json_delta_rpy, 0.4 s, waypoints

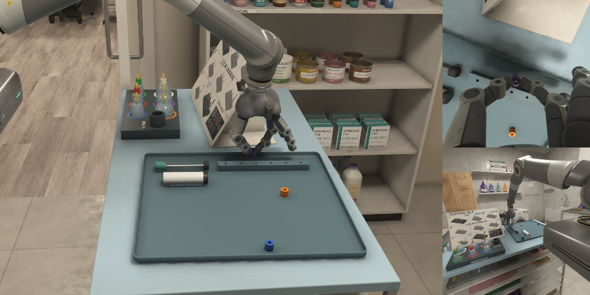R 744 129 53, -1 12 -99, 94 33 3, 12, tips 0 -19 176, 30 108 170, 0 16 178, -30 102 174. Base. Camera 546 -1118 703, 8 88 -46, 100 -7 3

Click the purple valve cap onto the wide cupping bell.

{"arm": {"position": {"x": -66.1, "y": -21.2, "z": 70.6}, "rotation": {"roll": 0.0, "pitch": 0.3, "yaw": 0.5}, "grip": 0.00, "thumb": {"thumb_x": 0.0, "thumb_y": 15.6, "thumb_z": -6.0}, "index": {"index_x": 0.0, "index_y": -4.2, "index_z": 2.7}, "middle": {"middle_x": 0.0, "middle_y": -23.9, "middle_z": -10.7}, "ring": {"ring_x": 0.0, "ring_y": -4.7, "ring_z": 1.8}}, "base": {"forward": 0.1, "left": 0.1, "turn_left": 0.0}}
